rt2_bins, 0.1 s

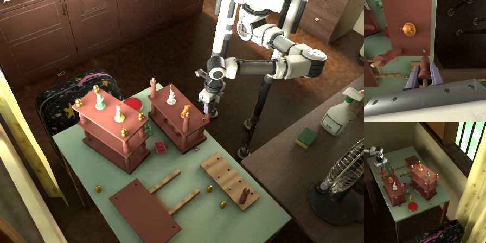R 647 -64 243, 0 0 -100, -94 35 0, 24. Base. Camera 1531 67 1276, -59 -16 -79, -33 94 5

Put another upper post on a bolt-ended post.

0 128 127 127 128 129 127 254 128 128 128
